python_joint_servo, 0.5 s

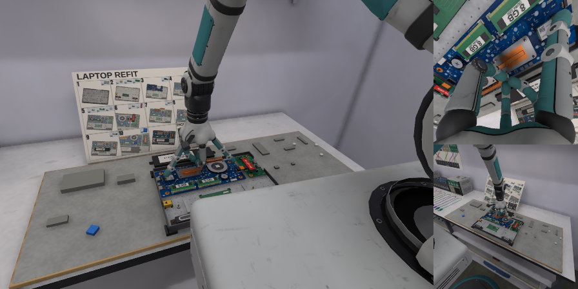R joints -11 53 94 0 32 6, 607 104 51, 0 0 -100, 100 9 0, 7, tips 0 -10 132, 102 -34 138, 7 9 133, -7 10 132, -107 -34 135. Torso joints 778. Base. Camera -2 248 501, 81 -27 -52, -29 -96 5
arm.servo_j([-0.187, 0.931, 1.649, -0.005, 0.562, 0.104])
arm.gripper.move(0.007)
arm.move_thumb(0.000, -0.010, 0.132)
arm.move_index(0.102, -0.034, 0.138)
arm.move_middle(0.007, 0.009, 0.133)
arm.move_ring(-0.007, 0.010, 0.132)
arm.move_little(-0.107, -0.034, 0.135)
torso.move(0.778)
base.move(0.000, 0.000, 0.000)

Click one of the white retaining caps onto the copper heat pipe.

arm.servo_j([-0.186, 0.946, 1.639, 0.010, 0.554, 0.099])
arm.gripper.move(0.003)
arm.move_thumb(0.000, -0.009, 0.131)
arm.move_index(0.106, -0.035, 0.135)
arm.move_middle(0.006, 0.008, 0.131)
arm.move_ring(-0.004, 0.009, 0.131)
